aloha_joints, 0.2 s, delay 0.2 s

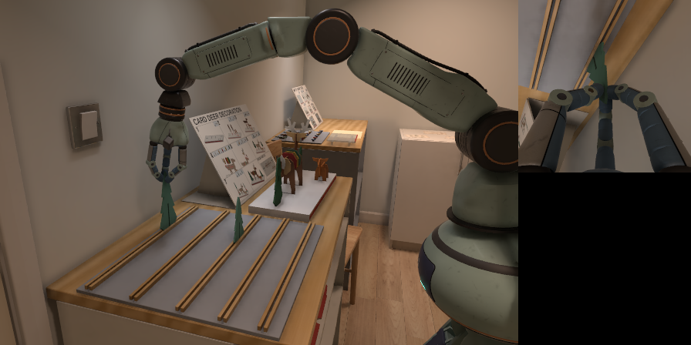R joints -6 47 54 -2 61 8, 689 62 150, 19 0 -98, 98 -2 19, 1, tips 0 -10 146, 5 5 145, -6 5 145. Torso joints 285. Base. Camera 205 824 422, 29 -91 -29, -95 -30 0
[-0.096, 0.823, 0.942, -0.037, 1.058, 0.132, 0.00, 0.000, -0.010, 0.146, 0.005, 0.005, 0.145, -0.006, 0.005, 0.145, 0.285, 0.000, 0.000, 0.000]

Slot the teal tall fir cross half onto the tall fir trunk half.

[-0.089, 0.782, 0.946, -0.029, 1.096, 0.103, 0.28, 0.000, 0.020, 0.123, -0.028, -0.017, 0.110, 0.027, -0.015, 0.111, 0.285, 0.000, 0.000, 0.000]
